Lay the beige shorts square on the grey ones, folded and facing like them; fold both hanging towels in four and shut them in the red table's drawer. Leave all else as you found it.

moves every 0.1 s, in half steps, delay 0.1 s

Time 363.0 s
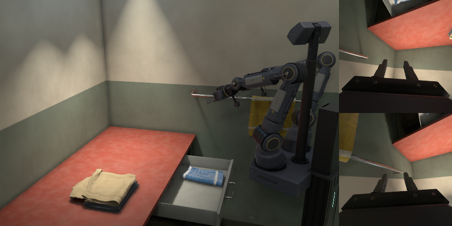C519 R613638759446557561425500434046e719583709 L558638710446557561425500434046e634579615

B494524415
B495524414
B495524414
B495524414
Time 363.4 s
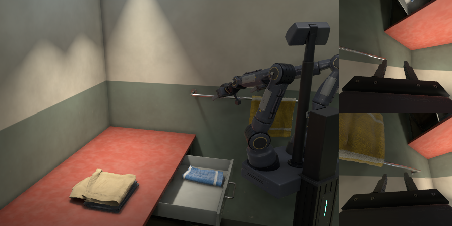C519 R636638759463557573411500455046e726583684 L571638726463557573411500455046e620579614

B495524416
B495523417
B495523417
B495522420
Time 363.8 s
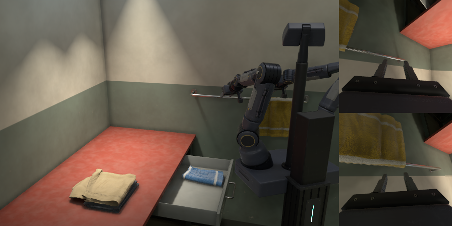C519 R658638754482557580402500479046e727583659 L587638738482557580402500479046e607579618

B496521425
B496520428
B496519432
B496518436
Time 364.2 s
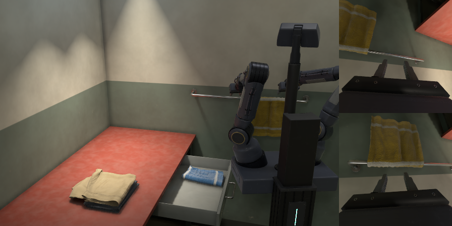C519 R676638745500557582400500500046e722583638 L602638745500557582400500500046e596579623

B496517440
B496515446
B496513452
B497511458
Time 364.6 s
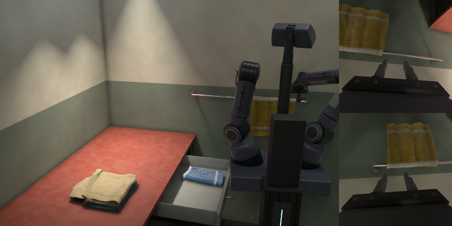C519 R688638736514557581401500517046e716583622 L615638748514557581401500517046e589579629

B498510464
B498509470
B498506478
B499504485
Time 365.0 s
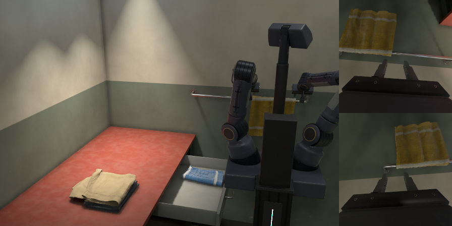C519 R693638730521557579403500526046e711583614 L622638749521557579403500526046e586579632

B499502491
hold
hold
hold
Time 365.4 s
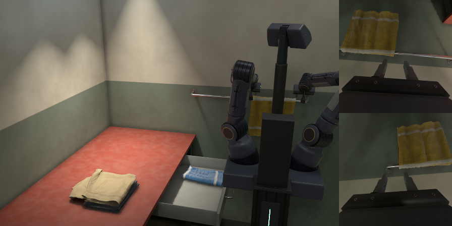C519 R695638729522557579404500527046e710583613 L624638749522557579404500527046e585579633

hold
L491506501496500500500
L484514500490500503500
L475522501484500505500
L468528501480500505500
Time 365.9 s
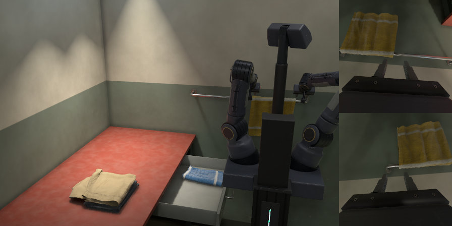C519 R695638729522557579404500527046e710583613 L622640749521561576404500527046e583579636

L464530503478500506500
L466530502478500506500
L472526500480500505500
L479516501486500504500
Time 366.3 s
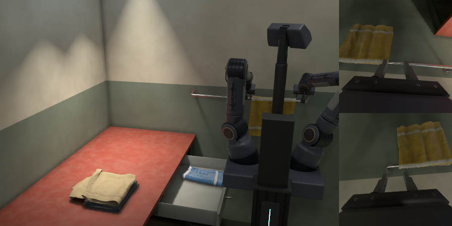C519 R694638729522557579404500527046e710583613 L615647750519573565404500527046e577577643

L488508500
hold
hold
hold
L499500498
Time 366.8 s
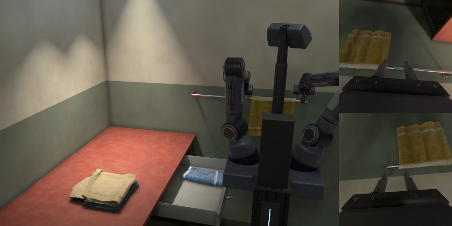C519 R695638729522557579404500527046e710583613 L613648750518577562404500527046e577577645

R499502503502500499500 L501502502503500498500
R501506509506500499500 L507504508508502498500
R501512518512500497500 L515506517516502495500
R501516525517498497500 L519510524524502493500
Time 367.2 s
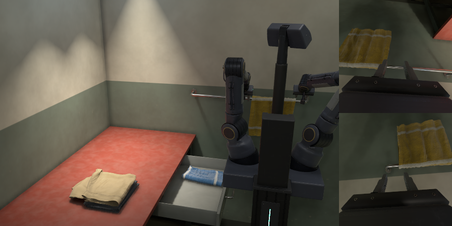C519 R695639731523554581404500527046e709583615 L614649752520572566404500528046e577577645

R501520530519498496500 L524510528529502490500
R502522531520498495500 L525510530529502490500
R502522531520498495500 L524510528530502491500
R501520530520498495500 L524510528530502491500
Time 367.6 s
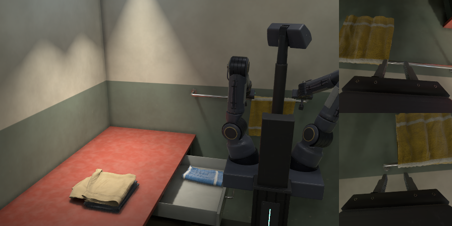C519 R695644738523541588403499526046e707581623 L620652758525556579404501529046e585576649

R501520530520498495500 L525510527529502490500
R500520531520498495500 L524510525529502490500
R500520531520498495500 L523508526529502490500
R500518531520498495500 L523508526530502491500
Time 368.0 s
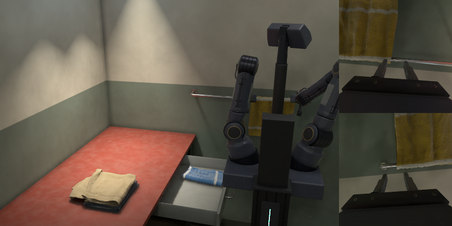C519 R696649745524527593403500525046e703580637 L625654764529536589405501531046e599578658

R501518530520498495500 L524508525530502491500e592528552
R501518530520498495500 L524508525529502490500e596538555
R498518524519498496500 L522508522527502491500e580540552
R497514518514498496500e520524558 L516504516521502492500e558534542
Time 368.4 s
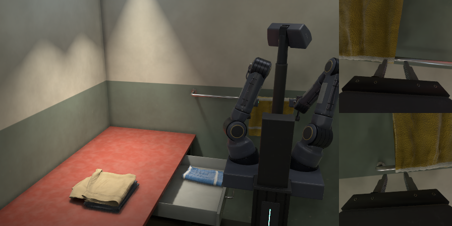C519 R696653751523513596403500523046e701582652 L630657770531515594405500532046e618585669

R499506510511498498500e531522537 L509502507514502496500
R502500503e522512517
L499498498502500499500
hold
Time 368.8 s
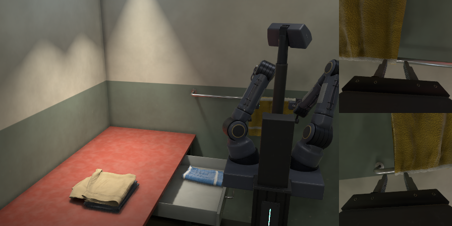C519 R696655753522509597402499522046e706585657 L632657771532509594405500532046e622588672

hold
R501500506e511508507 L501500506
R502502515e524514513 L504500514
R506502526e539524519 L507502524
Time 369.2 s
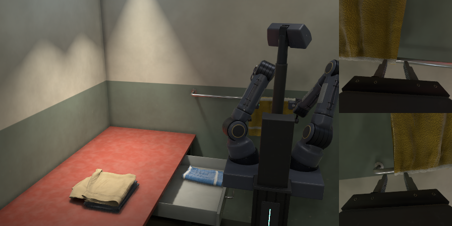C519 R697655755522509597403499522046e708587658 L632657773532509594405501532046e623588673

R505502532e550532521 L509502530
R506502529e549532520 L506502526
R503502521e537526515 L504502519
R501498509e521516508 L501500509
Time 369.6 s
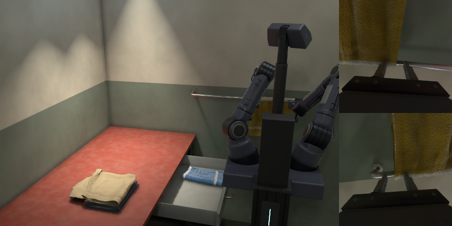C519 R698656761522509597403499522046e717593662 L634658779532509594405500532046e625590677

hold
hold
hold
hold
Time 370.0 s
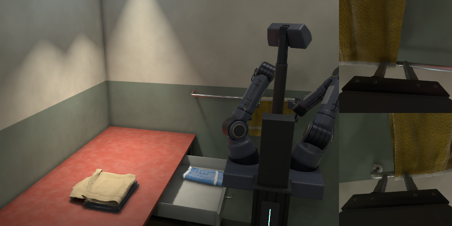C519 R698656761522509597403499523046e718593662 L634658779532509594405500533046e625591678

hold
hold
hold
hold
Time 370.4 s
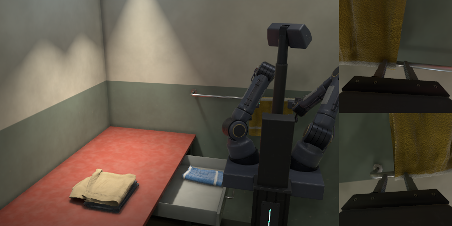C519 R698656761522509597403499523046e718593662 L634658779533509594405500533046e625591678

hold
hold
hold
hold
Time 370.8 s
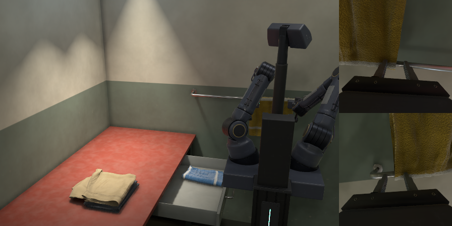C519 R698656761522509597403499523046e718593662 L634658779533509594405500533046e625591678

R498498504500500500495 L501500502500500500495
R494498506502500499490 L504500502500500500490
R491498505 L505498501
R490498506500498500485 L507498500500500500487
R493500504 L504500500
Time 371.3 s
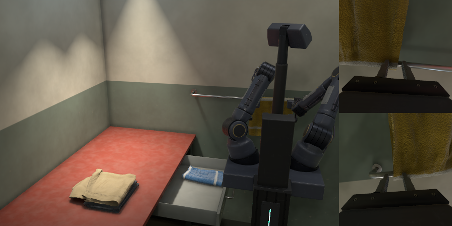C519 R697655761522509597403499522031e718594663 L635658779533509594406500533031e625591677

R495500503500500500495 L505500501500500500495
R493500504 L505500501
R493500504500500500494 L504500500500498500495
R491500505 L507500500
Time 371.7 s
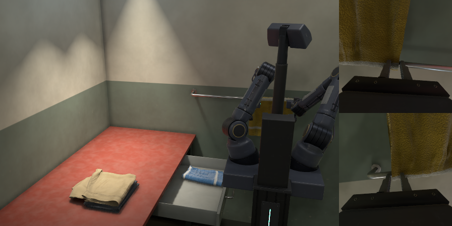C519 R696655761522509597403499522021e718594663 L636658778533509594405500533021e626591677

R493500504500500500494 L507500500500500500494
R491498505 L505498501
R493498504499500498495 L505500501500500500495
R493500504
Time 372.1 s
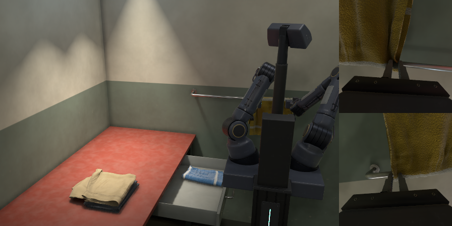C519 R694655761522509597402499522010e717594664 L637658778533509594406500533012e626591676

R493500504500500500497 L505500501500500500497
L507498500
R493498504 L507498500
L505500501500500500495
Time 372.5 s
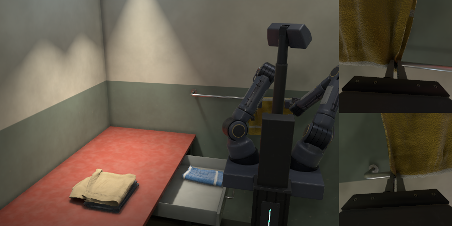C519 R694656762522509597402499522005e717594665 L638658778533509594405501533008e627591675

R495498503 L505500501
hold
hold
hold
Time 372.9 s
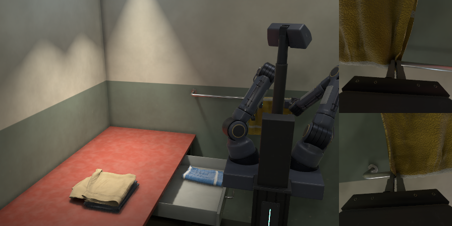C519 R693655762522509597402499522005e717594665 L639658777533509594405501533004e627591675

hold
hold
hold
hold
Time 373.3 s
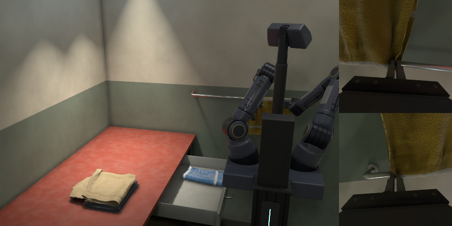C519 R693655762522509597402499522005e717594665 L639658777532509594405501533004e627591675

hold
hold
hold
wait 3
R496494498500504500500 L500488496498496501500
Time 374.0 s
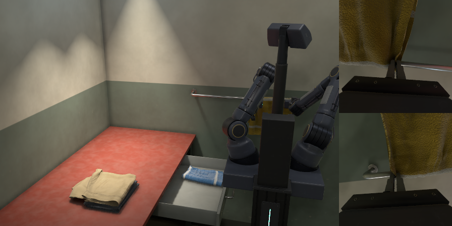C519 R693655762522509597402499522005e717594665 L639658777532509594405501533004e627591675

R495486491497508499500 L497474490497494502500
R495472487491508501500 L495456487490492503500
R495460484485506502495 L494444485486494504500
R495446484480504505500 L495438487481496507500
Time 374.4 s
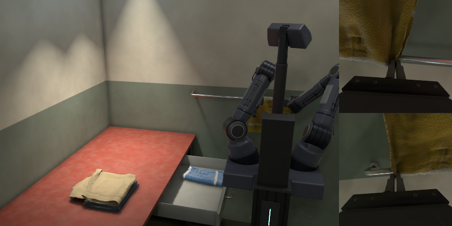C519 R693651760527515595404500527005e714590659 L638650776528516595404501528004e620585665

R496442489476502507500 L494442490479498508500
R498446492480500505500 L496450493480498505500
R498458497486498504500 L497464495484500505500
R499476498492500502500 L499480498
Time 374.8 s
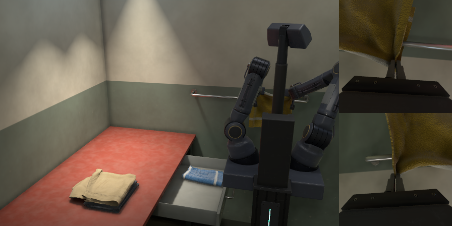C519 R692640759526530592404500527003e711584646 L637640774526530592404500528004e607580656

L497494499498500501500
hold
hold
hold
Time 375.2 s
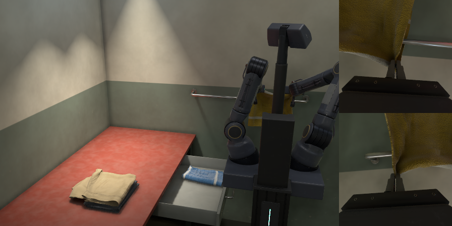C519 R692639759526531591404500528003e711584645 L637639774526531591404500528004e607580656

hold
hold
R500498496
hold
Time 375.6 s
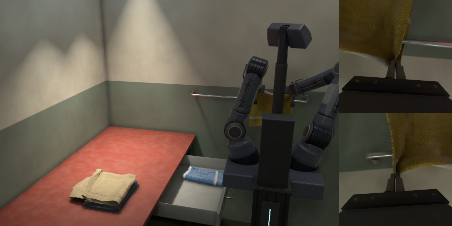C519 R692639759526531591404500528003e711584645 L637639774526531591404500528004e607580656

hold
hold
hold
R499498498
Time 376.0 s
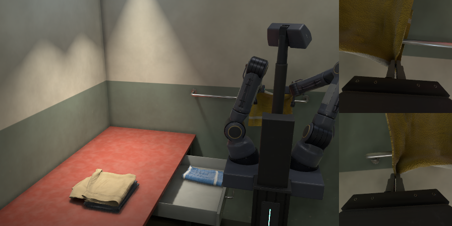C519 R692639758526531591404500528003e711584645 L637639774526531591404500528004e607580656

hold
hold
hold
hold
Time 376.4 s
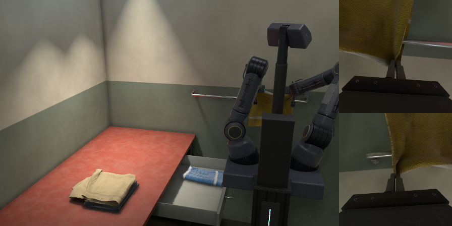C519 R692639758526531591404500528003e711584645 L637639774526531591404500528004e607580656

hold
hold
hold
hold
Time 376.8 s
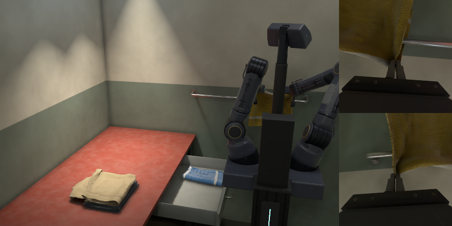C519 R692639758526531591404500528003e711584645 L637639774526531591404500528004e607580656

hold
hold
R501484497494500501500 L498484497494500501500
R502468496488500503500 L498466497488500503500
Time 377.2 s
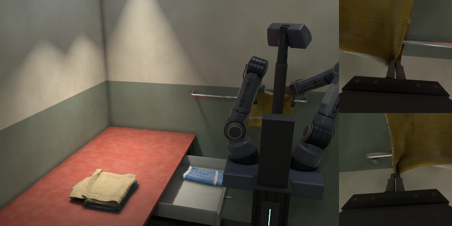C519 R693638758526532591404500528003e711583644 L637638774526533591404500528004e606579655

R501446495481500507500 L500446496480500505500
R501434495475500508500 L497436495475500508500
R499428494472500507500 L494430494473500509500
R498434492472500507500 L491432493473498509500
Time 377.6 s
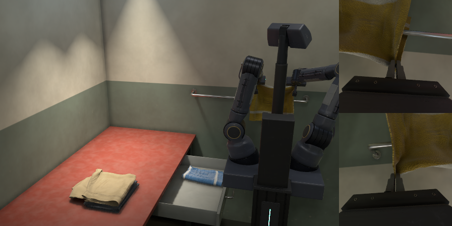C519 R693625758525548584404500528003e709582638 L637626774524549584404500528004e599578652

R498434489470500509500 L493432492470498509500
R497434488470500509500 L492434491470500509500
R495434484472500507500 L490434487472500507500
R494430478472500507500 L489430481472500507500
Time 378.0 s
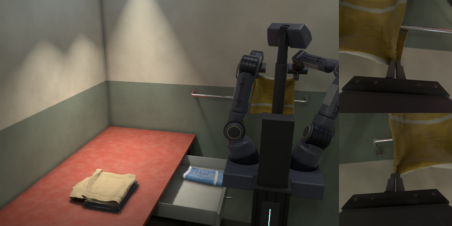C519 R693611756521566572404500528003e709583641 L636611772520567572404500527004e596577657

R492432467474500506500 L486432469475500508500
R490436457474500506500 L484436458475500508500
R487450447476500507500 L481450449475500508500
R487468443476500507500 L481470444476500507500
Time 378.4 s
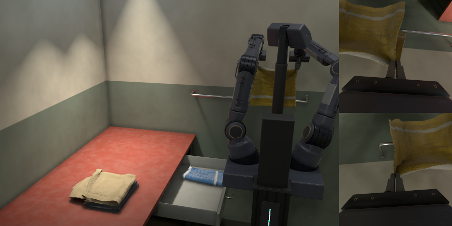C519 R691599748516580558404500527003e708583646 L633598765516580558404500528004e597577661

R485478432476500507500 L477480434476500507500
R482486427478500506500 L478488427478500506500
R483492433483502503500 L479494433481500504500
R485496448488502503500 L483498447486500504500
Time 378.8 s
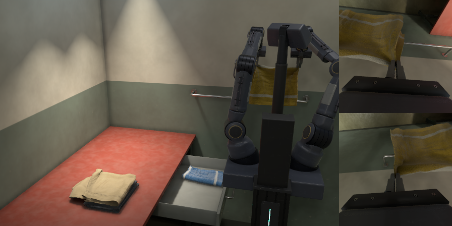C519 R688595733513588545404500527003e707582644 L628595751513588545404500528004e592577659

R493500472494500501500 L489500474
L497500490
hold
hold
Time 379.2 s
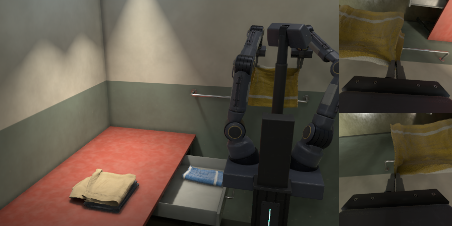C519 R687595730512590543404500527003e707582643 L627595748512590542404500528004e591577658

hold
hold
hold
hold
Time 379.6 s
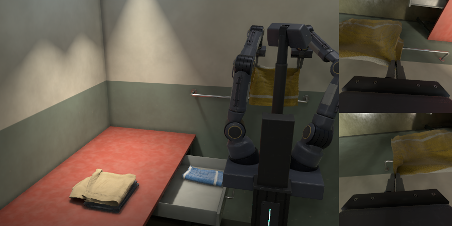C519 R687595730512590543404500527003e707582643 L627595748512590542404500528004e591577658

hold
hold
hold
hold
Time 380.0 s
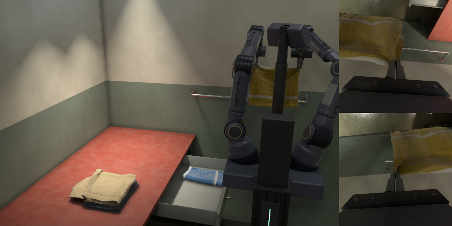C519 R687595730512590543404500527003e707582643 L627595748512590542404500528004e591577658

hold
hold
hold
hold
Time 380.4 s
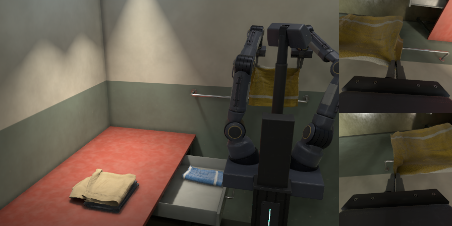C519 R687595730512590543404500527003e707582643 L627595748512590542404500528004e591577658

hold
hold
hold
hold
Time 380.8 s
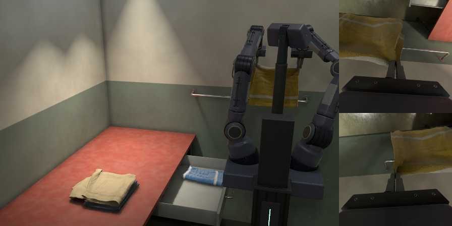C519 R687595730512590543404500527003e707582643 L627595748512590542404500528004e591577658

hold
hold
hold
hold
